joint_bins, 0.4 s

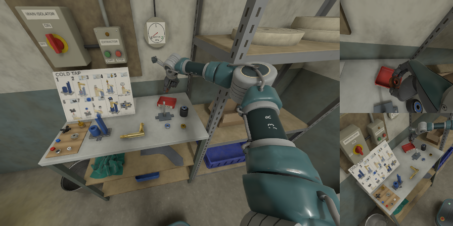R joints 106 34 -111 65 -99 61 -99, 748 -203 153, 10 30 -95, 78 -62 -12, 27, tips 15 23 124, 25 66 126, 6 65 125, -10 43 56, -22 42 51. Torso joints 616. Camera 134 -30 524, 71 -23 -67, -31 -95 0

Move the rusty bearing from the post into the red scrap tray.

104 119 122 108 102 94 143 32 128 128 128 128 128 128 128 128 128 128 128 128 128 128 128 128
